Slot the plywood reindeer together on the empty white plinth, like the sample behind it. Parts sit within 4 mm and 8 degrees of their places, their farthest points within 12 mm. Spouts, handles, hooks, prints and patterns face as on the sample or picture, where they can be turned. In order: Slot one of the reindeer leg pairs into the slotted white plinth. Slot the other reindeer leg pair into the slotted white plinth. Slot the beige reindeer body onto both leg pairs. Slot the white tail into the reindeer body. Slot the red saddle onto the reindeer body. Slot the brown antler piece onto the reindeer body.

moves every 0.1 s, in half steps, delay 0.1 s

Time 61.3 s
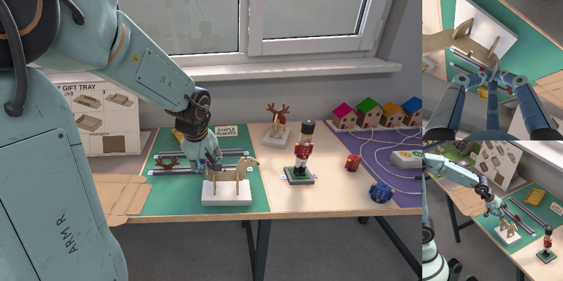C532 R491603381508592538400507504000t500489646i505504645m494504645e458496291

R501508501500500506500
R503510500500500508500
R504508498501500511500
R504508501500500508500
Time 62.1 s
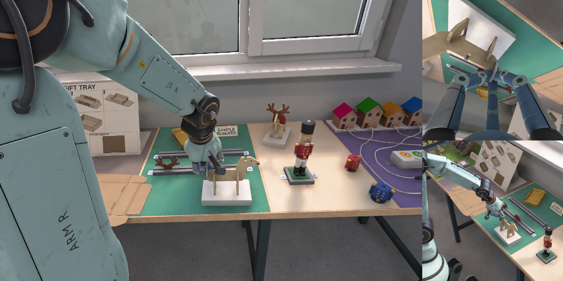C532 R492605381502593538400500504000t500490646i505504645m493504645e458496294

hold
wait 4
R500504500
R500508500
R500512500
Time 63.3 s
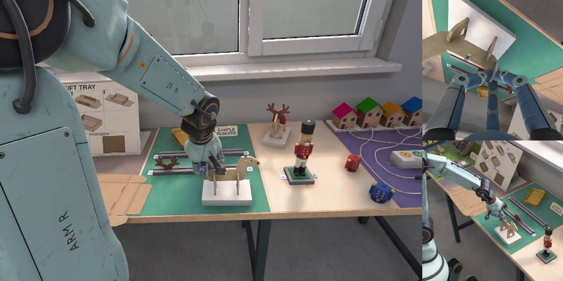C532 R492605381502592538400500504000t500490645i505504645m493504645e459496294

hold
R500502503
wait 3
Rt500522486i476484479m523485480
R500504500t500510495i489493493m511493493
Rt500499500i501500500m499500500
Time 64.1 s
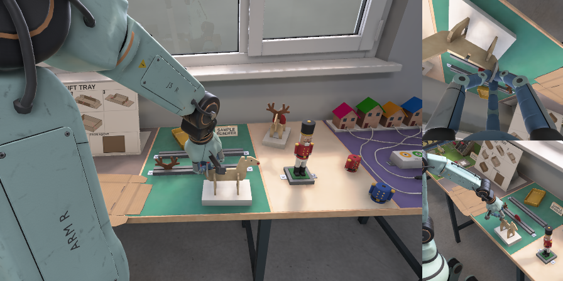C532 R492605382502592538400500504000t500490645i505505645m494505644e459496294

Rt500497500i502501500m498501500
Rt500495500i504502500m496502500
hold
Rm498501500
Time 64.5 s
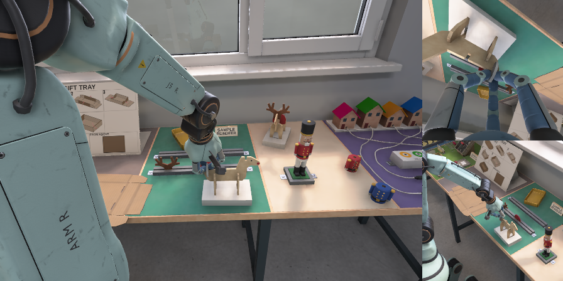C532 R492605382502592538400501504006t500487645i506506645m492507645e458496294

R499502501t500497501i503501501
R500496503497500500500t500497501i504501501
R500492503494500500500t500497501
R500490503487500499500t500499501i505502501m499500500
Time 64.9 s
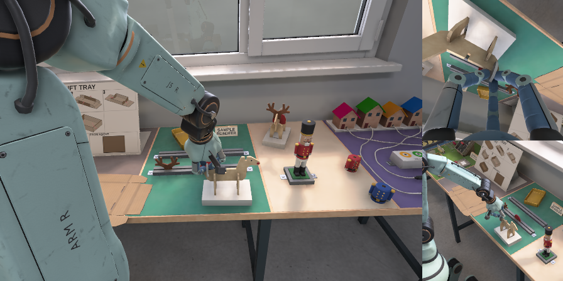C532 R492605382502593538400500505010t500485645i508507645m490508645e459496294

R500488503482500500500i504501501m497500501
R501488501480500501500
R501488501480500501500i502500501m497501501
R500488503480502501500t500499500m498501501
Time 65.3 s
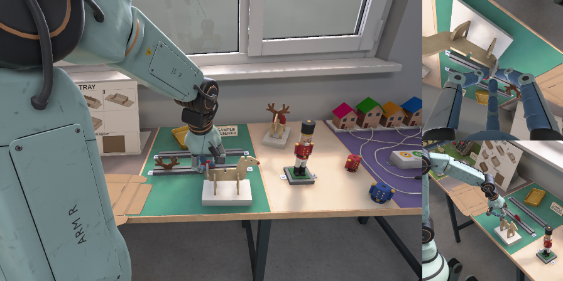C532 R492602382501597525400500504015t500484646i513508646m488508645e460497298

R500490503479502500500m498501501
R500490503479500500500i501500500
R500490503480500501500
R501492501485500502500
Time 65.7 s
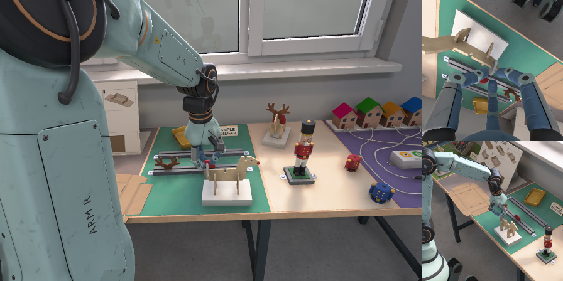C532 R492600382501599511400501505018t500483646i514509646m486509646e462498303

R503496503490500502500
R503498503494500500500
hold
hold
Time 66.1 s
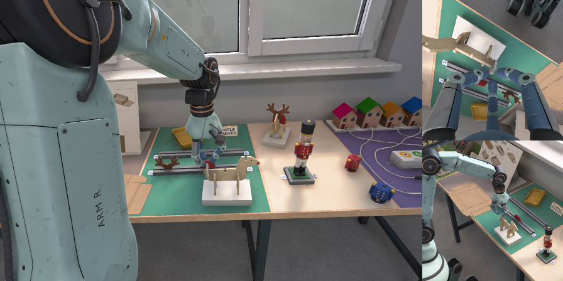C532 R492599383500600502400500504018t500483646i515509646m486509646e463500307

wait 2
Rt500504500i496498500m504497500
hold
Rt500504500i496498500m504497500
Rt500504500i496497500m504497500
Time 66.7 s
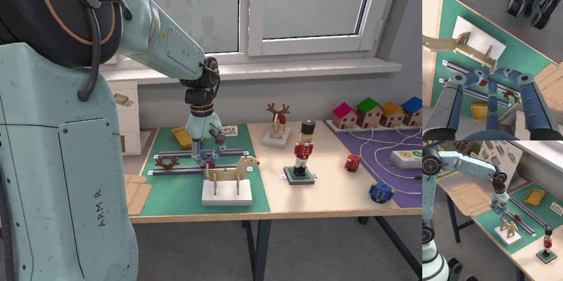C532 R492599383500600502400500504011t500486646i512507647m489507647e463500307

Rt500504500i496497500m504498500
Rt500504500i496497500m505498500
Rt500504500i495497500m505498500
Rt500504500i495498500m504498500
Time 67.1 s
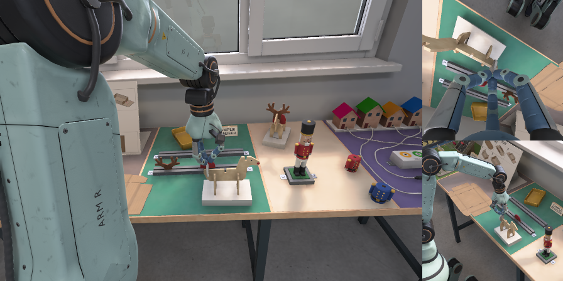C532 R492599383500600502400500504003t500490646i508504647m492504647e463500307

R500504500t500505500
R500510500t500504498i494497496m507496496
R500514500t500505498i493496496m508495496
R500514500t500505497
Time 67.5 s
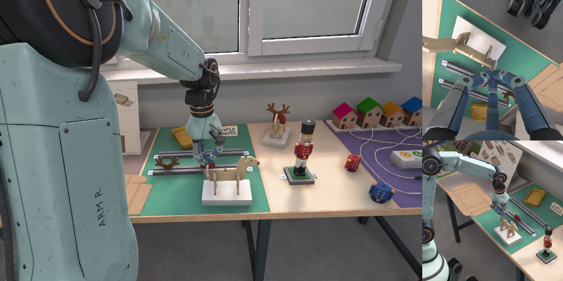C532 R492600382500600502400500504000t500493647i507504648m493504648e464500307

R500514500t500507497i490495495m511494494
R501516501
R501514501
R501506501
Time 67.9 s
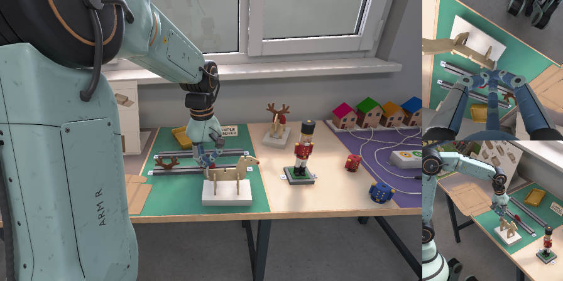C532 R492602382500600502400500504000t500494647i506503647m495504648e464500308

R501500501
R501494501
R500492500
Rt500507496i491494494
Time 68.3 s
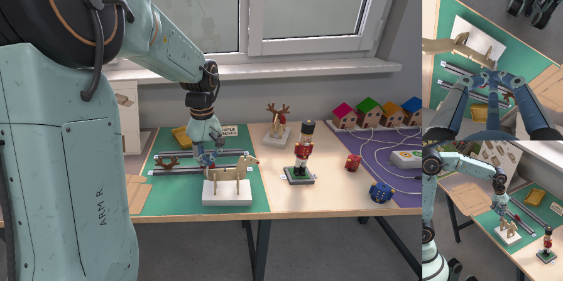C532 R492601383500600502400500504000t500493647i505504647m496504647e464500308

Rt500508495i489493493m510493493
Rt500509495i488493492m512492492
Rt500510495i487492492
Rt500511495i485492491m514492491
Rt500512494i484492490m515491490
R501494501501502499500t500509495i487493492m512493492
R502482504504506498500t500496498i500500496m499500496
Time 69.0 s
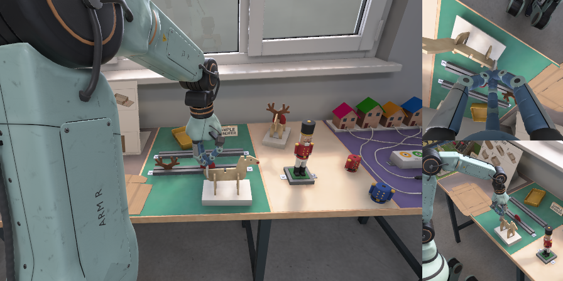C532 R492600383501600502400500505000t500493647i506503648m495503648e463500307

R500478508505520497500t500485499i514508499m485508499
R498484514507538493500t500481500i519511500m481511500
R497494524508550491500t500483501i517510501
R496502534511558491500
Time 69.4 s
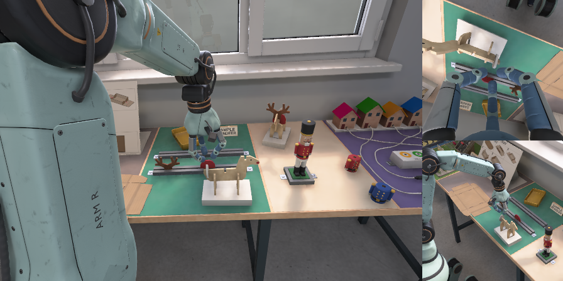C532 R492596386506600507405504530033t500475647i521512647m479512647e463499306

R495510544511562491500m496502500
R493516553511562491500t500499500i501501500m499501500
R493522556512562489500
R493528558512562489500t500501500i499500500
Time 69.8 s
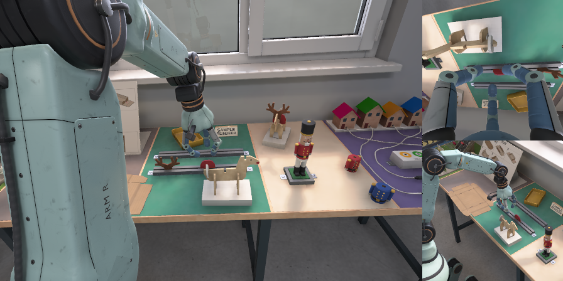C532 R491599395515598509425506566041t500471647i525514646m475514647e463501311

R493530556512562489500
R495534554512562489500
R496534547511560491500
R496532537511556491500
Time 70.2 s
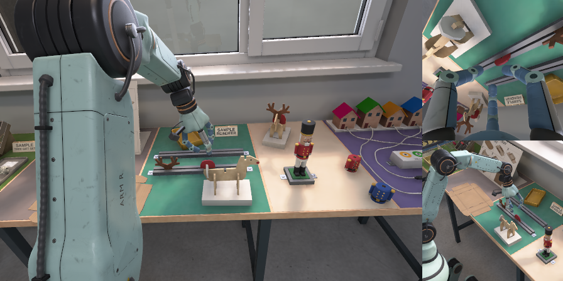C532 R490606407527596506464504593040t500472647i524514646m476514647e464507323

R497528524509548492500
R497522516508538494500
R499518510505528494500
R500520506503514497500
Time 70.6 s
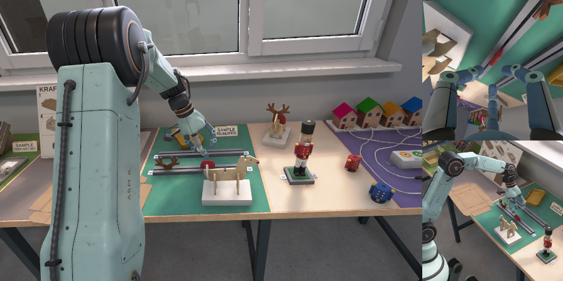C532 R489612412534594501499500600040t500472647i524514646m476514647e463514334

R499518501
hold
hold
hold
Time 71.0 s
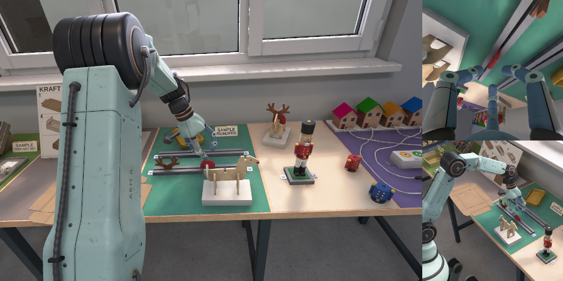C532 R489615413534594500501499600040t500472647i524514646m476514647e463515335

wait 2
R500512500t500505500i496498500m505497500
R500526500
R500532500t500505500i496498500m505497500
R501530501t500505500i496498500m505497500
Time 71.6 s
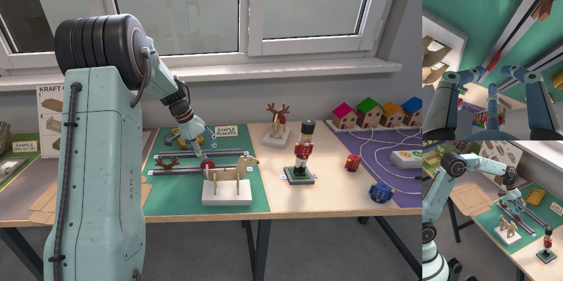C532 R489618412534594500501500600033t500476647i522512646m479513647e463516336

R500526500t500505500i496498500m505497500
R500518500t500505500i496498500m505497500
R500508500t500505500i496498500m505497499
Rt500505500i496498500m505497499
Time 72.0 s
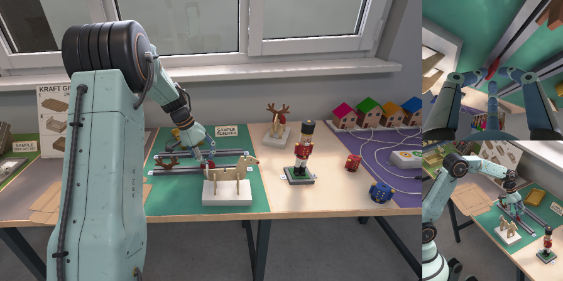C532 R489623413534594500501499600022t500482647i517510646m484509647e463518338

Rt500505500i496497500m505497500
Rt500505500i496497500m504497500
Rt500505500i496497500m504497500
Rt500500499i496498500m505497500
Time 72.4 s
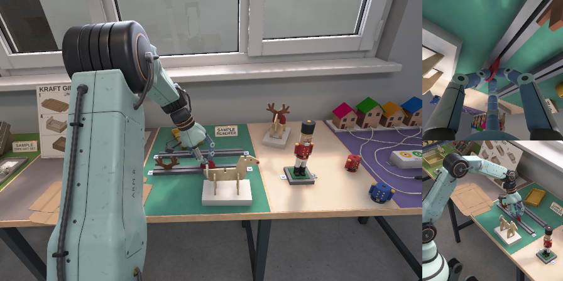C532 R489623413534594500501499600011t500487647i513507647m489507647e463518338

Rt500499499i495497500m506496499
R500502500i500500499m506496499
Rt500508497i493496496m508495495
Rt500519491i482489487m518489486
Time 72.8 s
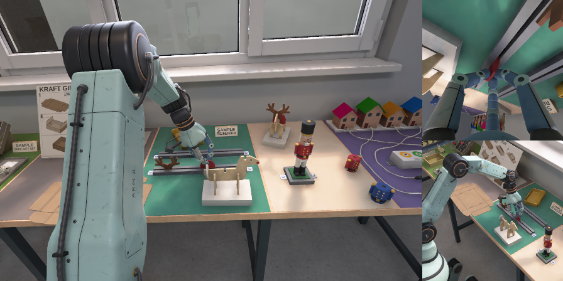C532 R489623412534594500501499600006t500486647i509505647m493505648e463518338

Rt500527484i472484477m527483475
Rt500528482i471483474m528481472
Ri473483475
Ri472483475
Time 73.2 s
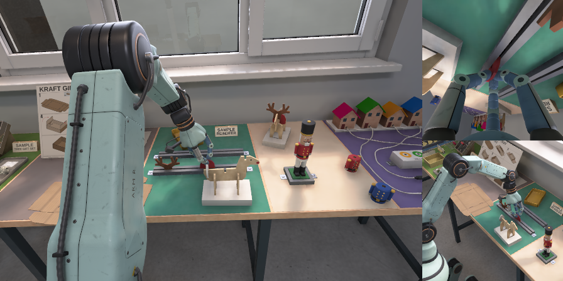C532 R489623412534594500501500600000t500490646i506505645m496505646e463518338

R500496500m527481473
R501482501
R503468503
R503456500501494499500
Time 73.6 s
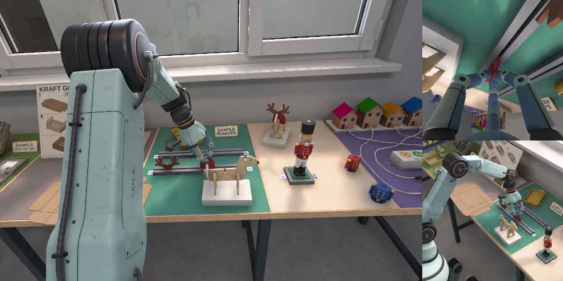C532 R490621412534594500501500600000t500490646i506505645m496505646e463517338

R503450494501486499500
R506446484500470500500
R511446472499452499500
R516446461499442499500m526480474
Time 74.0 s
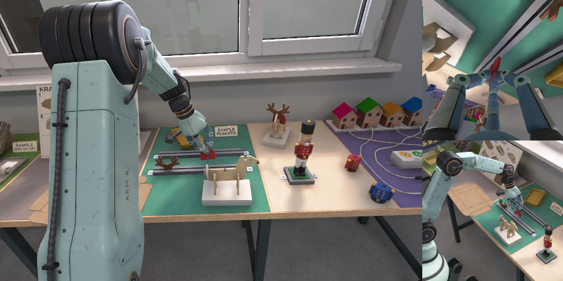C532 R491610411534594507483499599000t500490646i506505645m496505646e463512330

R520448451497440497500
R522452445497440497500
R526458440499440499500
R528464436499440499500
